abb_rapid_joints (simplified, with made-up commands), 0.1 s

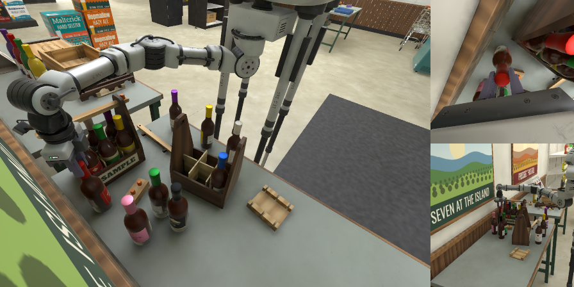R joints 39 98 -93 58 -82 92 62, 892 -119 212, 0 0 -100, -69 -72 0, 27. Torso joints 673. Base. Camera 967 356 667, -62 -38 -69, -59 80 9
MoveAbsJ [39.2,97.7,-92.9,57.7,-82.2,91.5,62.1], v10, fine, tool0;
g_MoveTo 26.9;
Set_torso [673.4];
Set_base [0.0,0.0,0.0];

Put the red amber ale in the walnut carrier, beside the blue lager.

MoveAbsJ [39.3,98.9,-92.2,57.8,-81.5,92.7,61.8], v50, fine, tool0;
g_MoveTo 0.4;
Set_base [-0.1,0.0,0.0];
